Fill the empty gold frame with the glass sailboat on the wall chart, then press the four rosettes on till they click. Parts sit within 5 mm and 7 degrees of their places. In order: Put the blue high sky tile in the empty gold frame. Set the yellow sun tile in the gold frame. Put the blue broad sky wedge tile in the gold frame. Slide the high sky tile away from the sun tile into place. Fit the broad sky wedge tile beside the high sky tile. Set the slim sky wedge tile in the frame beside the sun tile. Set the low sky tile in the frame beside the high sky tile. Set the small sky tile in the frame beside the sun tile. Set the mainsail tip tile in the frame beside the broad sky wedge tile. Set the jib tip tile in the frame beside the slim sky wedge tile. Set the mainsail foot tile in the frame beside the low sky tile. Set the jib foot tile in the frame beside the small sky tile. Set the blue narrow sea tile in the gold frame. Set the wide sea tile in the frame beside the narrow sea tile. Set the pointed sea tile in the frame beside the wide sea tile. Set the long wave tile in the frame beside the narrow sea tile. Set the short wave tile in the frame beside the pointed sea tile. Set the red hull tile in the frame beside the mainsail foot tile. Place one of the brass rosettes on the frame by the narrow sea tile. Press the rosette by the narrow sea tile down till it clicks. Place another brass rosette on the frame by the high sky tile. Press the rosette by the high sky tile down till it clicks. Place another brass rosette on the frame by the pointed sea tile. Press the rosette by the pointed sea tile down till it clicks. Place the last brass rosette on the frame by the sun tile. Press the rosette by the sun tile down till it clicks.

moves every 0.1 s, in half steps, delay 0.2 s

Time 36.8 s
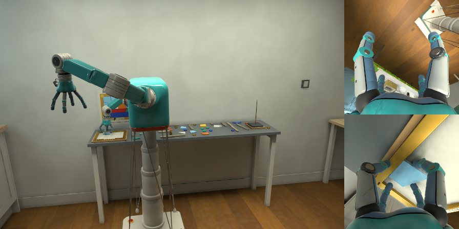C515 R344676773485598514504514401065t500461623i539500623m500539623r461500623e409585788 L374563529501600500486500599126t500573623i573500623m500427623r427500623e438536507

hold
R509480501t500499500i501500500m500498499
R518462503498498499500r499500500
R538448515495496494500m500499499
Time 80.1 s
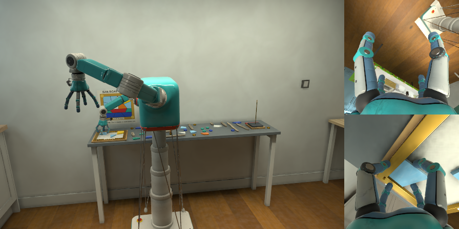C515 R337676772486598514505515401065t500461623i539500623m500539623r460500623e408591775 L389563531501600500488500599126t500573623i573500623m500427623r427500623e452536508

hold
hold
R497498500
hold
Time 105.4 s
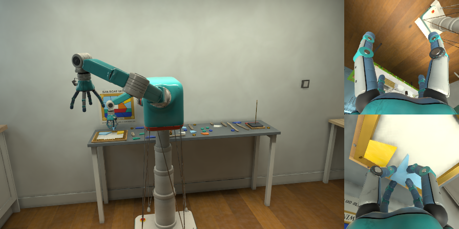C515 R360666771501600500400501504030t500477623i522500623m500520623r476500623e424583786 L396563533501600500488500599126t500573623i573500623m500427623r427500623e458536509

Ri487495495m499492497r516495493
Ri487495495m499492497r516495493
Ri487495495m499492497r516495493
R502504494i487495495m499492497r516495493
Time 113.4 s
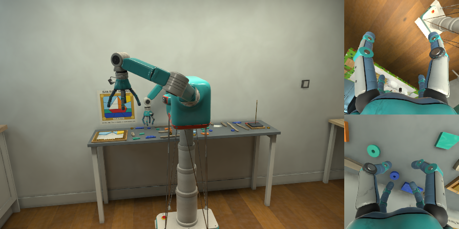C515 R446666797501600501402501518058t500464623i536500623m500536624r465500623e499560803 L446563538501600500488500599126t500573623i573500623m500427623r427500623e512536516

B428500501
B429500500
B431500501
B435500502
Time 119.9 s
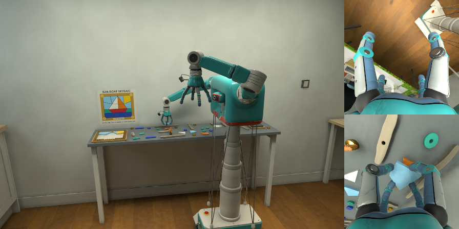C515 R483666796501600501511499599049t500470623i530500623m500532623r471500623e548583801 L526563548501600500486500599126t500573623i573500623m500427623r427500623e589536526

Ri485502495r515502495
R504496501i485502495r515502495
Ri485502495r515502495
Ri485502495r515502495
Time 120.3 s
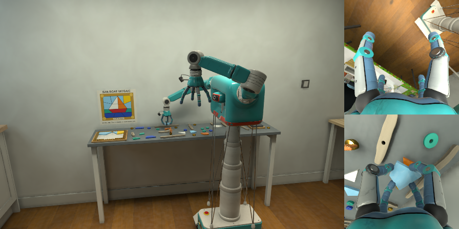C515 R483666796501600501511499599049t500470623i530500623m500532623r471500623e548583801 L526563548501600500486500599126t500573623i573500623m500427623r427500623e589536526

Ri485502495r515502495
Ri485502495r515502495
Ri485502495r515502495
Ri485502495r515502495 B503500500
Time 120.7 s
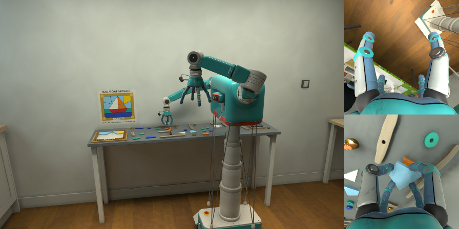C515 R483666796501600501511499599049t500470623i530500623m500532623r471500623e549583801 L526563548501600500486500599126t500573623i573500623m500427623r427500623e589536526

Ri485502495r515502495 B509500500
Ri485502495r515502495 B517500500
Ri485503495r515503495 B524500499
Ri485503495r515503495 B531500499
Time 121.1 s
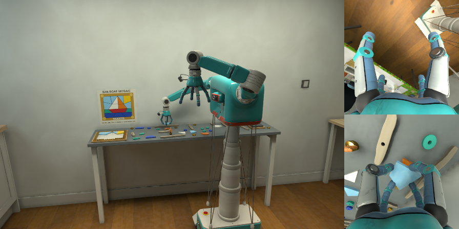C515 R480666795501600501511499599049t500470623i530500623m500532623r471500623e545583801 L523563547501600500486500599126t500573623i573500623m500427623r427500623e585536525

Ri485503495r515503495 B537500498
R500498500i485503495r515503495 B544500498
Ri485503495r515503495 B549500497
Ri485503495m500483494r515503495 B555500496
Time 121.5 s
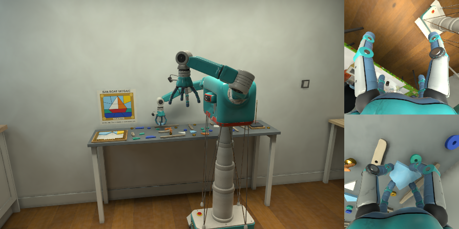C515 R467666793501600501511499599049t500470623i530500623m500532623r471500623e534583799 L510563545501600500486500599126t500573623i573500623m500427623r427500623e575536524

Ri485503495r515503495 B559499496
Ri485503495r515503495 B563499496
Ri485503495m500484495r515503495 B568499498
Ri485503495r515503495 B569499499
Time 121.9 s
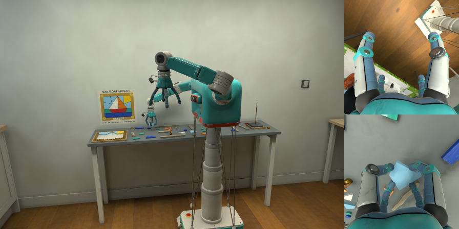C515 R444666791501600501512499599049t500470623i530500623m500532623r471500623e512583796 L484563543501600500487500599126t500573623i573500623m500427623r427500623e551536521

Ri485503495r515503495 B572499499
Ri485503495r515503495 B573499499
Ri485503495r515503495 B574499500
Ri485503495r515503495 B573499500
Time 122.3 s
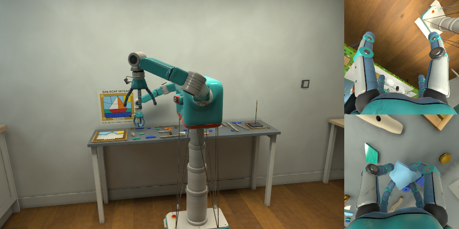C515 R411666788501600501513499599049t500470623i530500623m500532623r471500623e477583792 L449563539501600500488500599126t500573623i573500623m500427623r427500623e512536516

Ri485503495r515503495 B573499501
Ri485503495r515503495 B571499501
Ri485503495r515503495 B569499500
Ri485503495r515503495 B565499500
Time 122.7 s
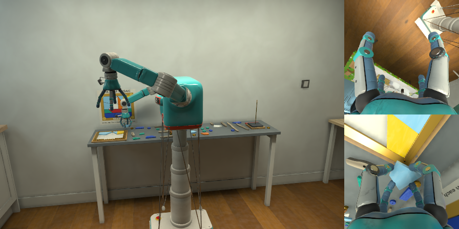C515 R381666784501600501514499599049t500470623i530500623m500532623r471500623e446583789 L418563536501600500488500599126t500573623i573500623m500427623r427500623e480536512

Ri485503495r515503495 B561499501
Ri485503495r515503495 B556499501
Rt500509497i485503495r515503495 B553499501
Ri485503495r515503495 B547499502
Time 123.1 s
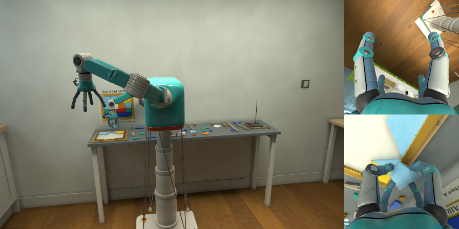C515 R356666782501600501514499599049t500470623i530500623m500532623r471500623e421583786 L391563533501600500489500599126t500573623i573500623m500427623r427500623e453536509

Ri485503495r515503495 B540499503
Ri485503495r515503495 B534499504
Ri485503495r515503495 B528499504
Ri485503495r515503495 B521499505
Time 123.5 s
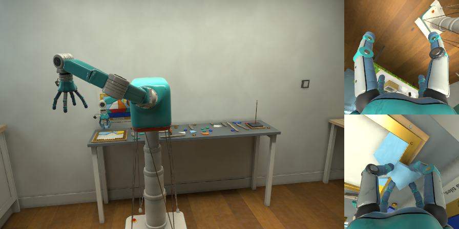C515 R340666781501600501515499599049t500470623i530500623m500532623r471500623e408583785 L373564532501600500490500599126t500573623i573500623m500427623r427500623e438536508

Ri485503495r515504495 B513499505
Ri485504495r515504495 B507499505
Ri485504495r515504495
Ri485504495r515504495
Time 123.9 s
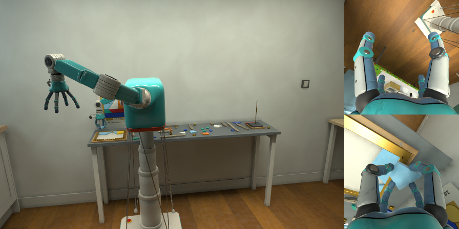C515 R331666780501600501515499599049t500470623i530500623m500532623r471500623e397583783 L365564531501600500489500599126t500573623i573500623m500427623r427500623e428536507

Ri485504495r515504495
Ri485504495r515504495
Ri485504495r515504495
Ri485504495r515504495
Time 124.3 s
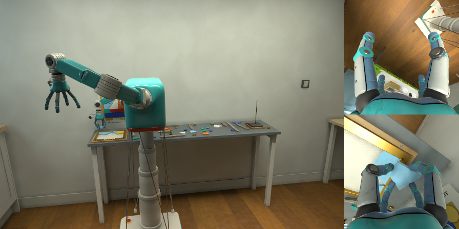C515 R331666780501600501514499599049t500470623i530500623m500532623r471500623e397583783 L366563531501600500489500599126t500573623i573500623m500427623r427500623e429536507

Ri485504495r515504495
Ri485504495r515504495
Ri485504495r515504495
Ri485504495r515504495
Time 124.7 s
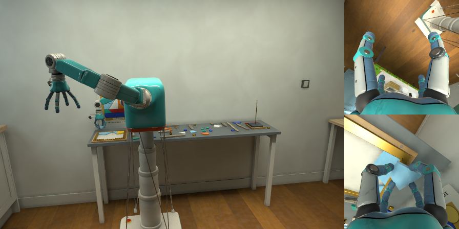C515 R331666780501600501514499599049t500470623i530500623m500532623r471500623e397583783 L366563530501600500489500599126t500573623i573500623m500427623r427500623e429536507

R505496489i485504495r515504495
R511496474i485504495r515504495
R518498447i485504495r515504495
R527498421i485504495r515504495
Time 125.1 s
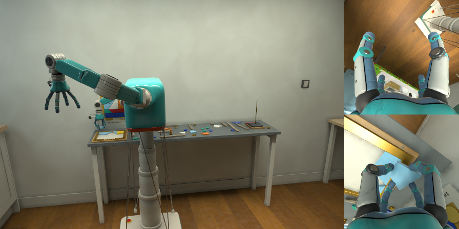C515 R332666777501600501514499599049t500470623i530500623m500532623r471500623e397583784 L366563531501600500489500599126t500573623i573500623m500427623r427500623e429536507

R532496407i485504495r515504495
R532496404i485504495m500483495r515504495
R526498423i485504495r515504495
R519498450i485504495r515504495
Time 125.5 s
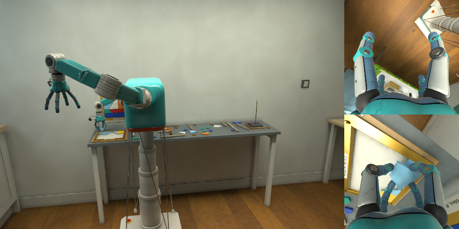C515 R338666759501600501514499599049t500470623i530500623m500532623r471500623e398583784 L366563530501600500489500599126t500573623i573500623m500427623r427500623e429536507

R510498475i485504495r515504495
Ri485504495r515504495
Ri485504494r515504495
Ri485504494r515504495
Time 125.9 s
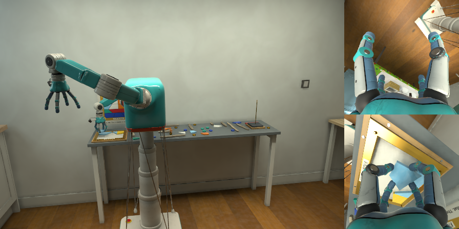C515 R340666752501600501514499599049t500470623i530500623m500532623r471500623e398584784 L366563530501600500489500599126t500573623i573500623m500427623r427500623e429536507

R500496500i485504494r515504495
Ri485504495r515504495
Ri485504495r515504495
Ri485504495r515504495
Ri485504495r515504495
Ri485504495r515504495
Ri485504495r515504495
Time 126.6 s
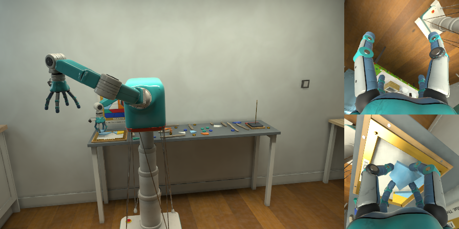C515 R340666752501600501514499599049t500470623i529500623m500532623r471500623e398584784 L366563530501600500489500599126t500573623i573500623m500427623r427500623e429536507

R500498500t500508497i485504495r515504495
Ri485504495r515505495
Ri485504495r515505495
Ri485505495m500483494r515505495
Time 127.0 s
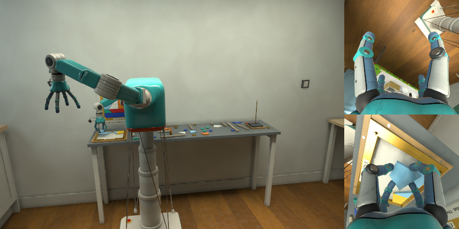C515 R340666752501600501514499599049t500470623i529500623m500532623r471500623e398584783 L366563530501600500489500599126t500573623i573500623m500427623r427500623e429536507

Ri485505495r515505495
R504500498500498500500i485505495r515505495
R511510495i485505495r515505495
R515524496i485505495r515505495
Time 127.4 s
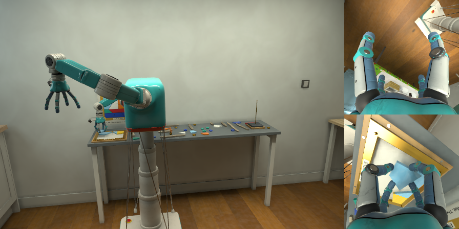C515 R340666752501600501514499599049t500470623i529500623m500532623r471500623e398584783 L366563530501600500489500599126t500573623i573500623m500427623r427500623e429536507

R511540498i485505495r515505495
R504546501i485505495r515505495
R500538500i485505495r515505495
R502524501t500508498i485505495r515505495
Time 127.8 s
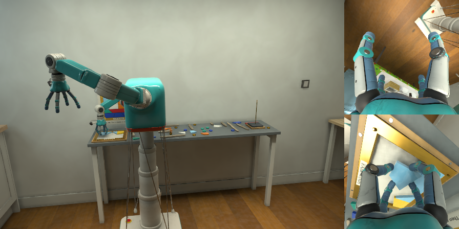C515 R342674751501600501513499599049t500470623i529500623m500532623r471500623e398589782 L366563530501600500489500599126t500573623i573500623m500427623r427500623e429536507

Ri485505495r515505495
Ri485505495r515505495
Ri485505495r515505495
Ri485505495r515505495
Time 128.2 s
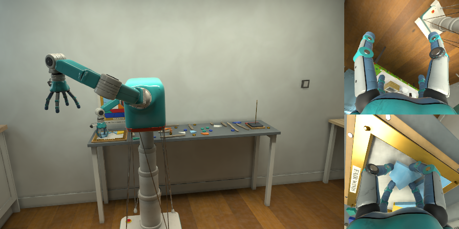C515 R342678751501600501513499599049t500470623i529500623m500532623r471500623e398591781 L366563530501600500489500599126t500573623i573500623m500427623r427500623e429536507

Ri485505495r515505495
Ri485505495r515505495
Ri485505495r515505495
Ri485505495r515505495
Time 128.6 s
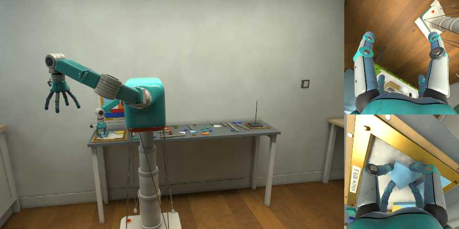C515 R342678751501600501513499599049t500470623i529500623m500532623r471500623e398591781 L366563530501600500489500599126t500573623i573500623m500427623r427500623e429536507

Rt500505499i491503498m500490498r509503498
Rt500501500i498501500m500498500r502501500
Rt500499500i501500500m500501500r499500500
Rt500497500i502500500m500502500r498500500
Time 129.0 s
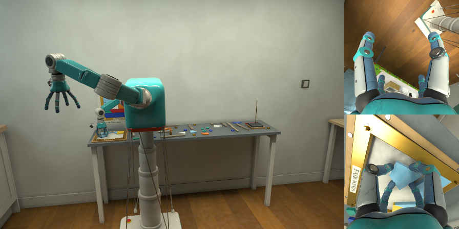C515 R342678751501600501513499599050t500469623i530500623m500532623r471500623e398591781 L366563530501600500489500599126t500573623i573500623m500427623r427500623e429536507

Rt500497500i503500500m500503500r497500500
hold
Rm500501500r497500500
Rt500499500i502500500m500499500
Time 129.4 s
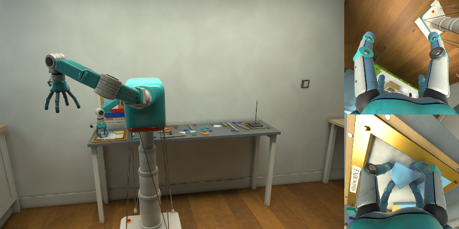C515 R342678751501600501513499599055t500466623i533500623m500535623r468500623e398591781 L366563530501600500489500599126t500573623i573500623m500427623r427500623e429536507

R500498500502498501500m500499500
R501496498504498505500e499494502
R502494497509500509500e499494502
R504492498518500513500r499500500
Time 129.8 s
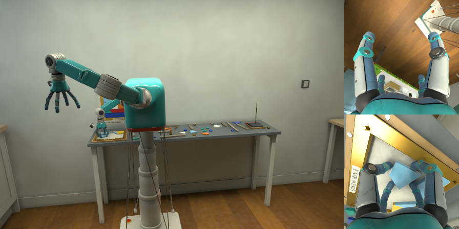C515 R342678751500600502513498599056t500465623i534500623m500535623r466500623e398590781 L366563530501600500489500599126t500573623i573500623m500427623r427500623e429536507

R504492498523500516500
R499490502518500516500
R493492507513500512500
R487496515
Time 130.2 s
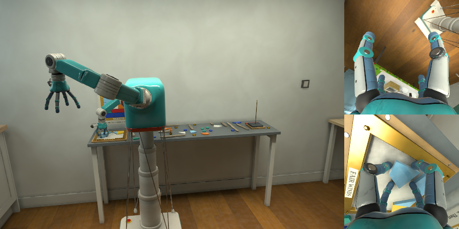C515 R342677751491598515513487598056t500465623i535500623m500535623r465500623e398590782 L366563530501600500489500599126t500573623i573500623m500427623r427500623e429536507

R483498517
R479498519
R483498517
R488496513
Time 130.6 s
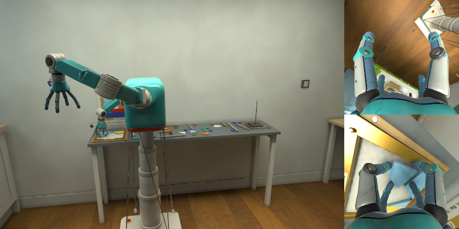C515 R338676755487597519514483598057t500465623i535500623m500535623r465500623e397590781 L366563530501600500489500599126t500573623i573500623m500427623r427500623e429536507

R493496507
hold
R500498500
hold
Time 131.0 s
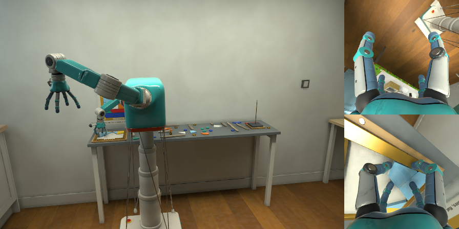C515 R336676757487597519514483598057t500465623i535500623m500535623r465500624e397590781 L366563530501600500489500599126t500573623i573500623m500427623r427500623e429536507

hold
R502498501
hold
hold
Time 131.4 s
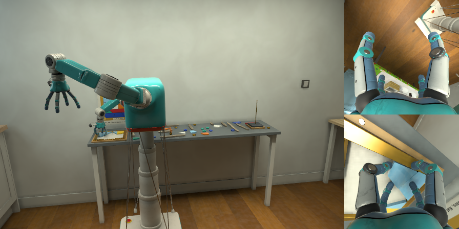C515 R336676757487597519514483598057t500465623i535500623m500535623r464500624e397590781 L366563530501600500489500599126t500573623i573500623m500427623r427500623e429536507

hold
R499498502
hold
R497496500
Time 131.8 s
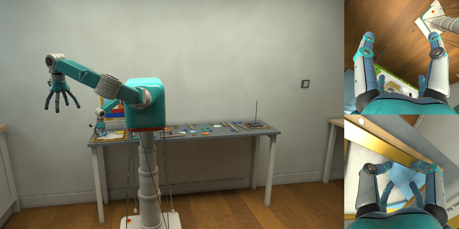C515 R336676757487597519514483598057t500465623i535500623m500535623r464500624e397590781 L366563530501600500489500599126t500573623i573500623m500427623r427500623e429536507

hold
hold
Rr501500499
hold
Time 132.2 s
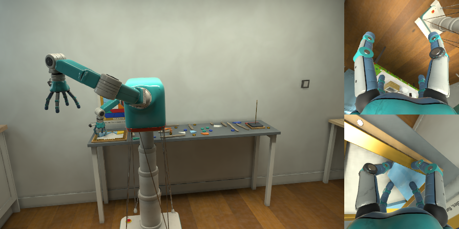C515 R336676757487597519514483598057t500465623i535500623m500535623r464500624e397590781 L366563530501600500489500599126t500573623i573500623m500427623r427500623e429536507

hold
R504462498t500499500i501500500m500501500
R512422497500498500500e505446521
R534392497498490496500e523422534
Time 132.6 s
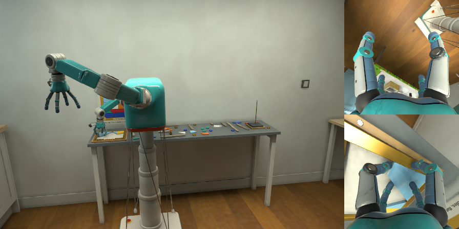C515 R336673757487597519514483598057t500465623i535500623m500535623r465500623e397588782 L366563531501600500489500599126t500573623i573500623m500427623r427500623e429536507

R562390500495480489500r500500501e539408538
R593428508490468483500e559416538
R616472509487458481500e566426532
R623494510486456482500
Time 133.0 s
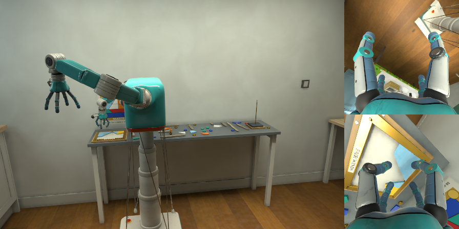C515 R345654756489598515503485599058t500464623i535500623m500536623r465500623e402575787 L366563530501600500489500599126t500573623i573500623m500427623r427500623e429536507

R617498508484458484500
R587496506487468488500
R556496504491480491500
R528498503
